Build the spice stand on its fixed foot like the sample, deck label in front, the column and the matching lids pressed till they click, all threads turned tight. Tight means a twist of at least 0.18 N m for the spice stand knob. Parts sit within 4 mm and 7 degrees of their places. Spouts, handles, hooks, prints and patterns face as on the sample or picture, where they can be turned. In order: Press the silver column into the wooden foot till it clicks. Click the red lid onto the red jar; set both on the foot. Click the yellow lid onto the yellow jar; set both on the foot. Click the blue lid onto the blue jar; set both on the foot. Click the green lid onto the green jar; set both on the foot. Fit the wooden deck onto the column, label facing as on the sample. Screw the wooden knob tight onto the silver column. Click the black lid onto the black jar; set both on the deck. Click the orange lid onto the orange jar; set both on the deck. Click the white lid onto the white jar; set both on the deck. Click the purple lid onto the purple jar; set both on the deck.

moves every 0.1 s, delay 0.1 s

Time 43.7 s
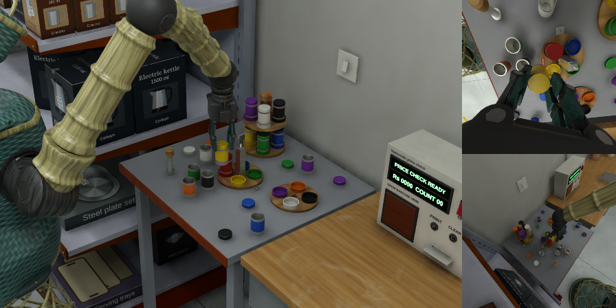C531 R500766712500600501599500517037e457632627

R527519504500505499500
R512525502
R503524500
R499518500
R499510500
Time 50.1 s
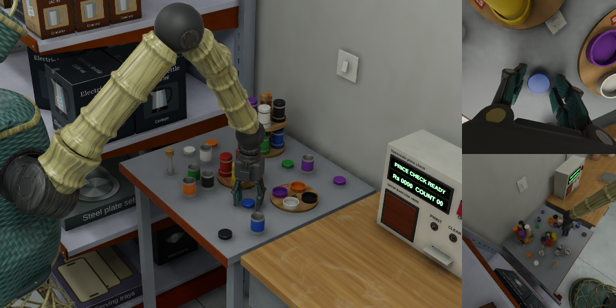C531 R518801685500600501595500468055e472645633

R499500500500500500460
R499500500500500500461
hold
hold
hold
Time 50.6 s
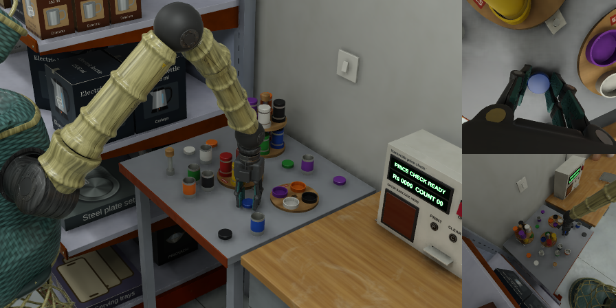C531 R518801685501600501595499468038e472644634

hold
R500493500
R500484499
R500471495500501500500
R501463488500502500500
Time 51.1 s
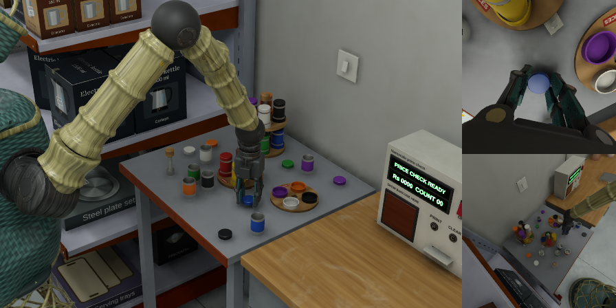C531 R518797684501600501595499467038e470643632

R504463475500503500500
R506470462499504500500
R508480454499504500500
R508488451500503500500
R507495456500502500500
